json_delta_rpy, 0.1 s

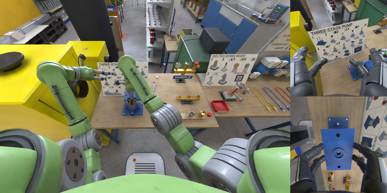R 500 85 212, 0 -1 -100, 100 3 0, 71, tips 19 -44 147, 18 43 147, -18 43 147, -18 -44 147. L 568 285 346, 72 -26 -64, -34 -94 0, 126, tips 18 85 141, 18 -84 142, -18 -39 147, -18 39 147. Base. Head 0 55. Camera 107 3 755, 57 0 -82, 0 -100 0

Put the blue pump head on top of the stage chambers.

{"right": {"position": {"x": -0.4, "y": 6.5, "z": -2.1}, "grip": 0.44}}
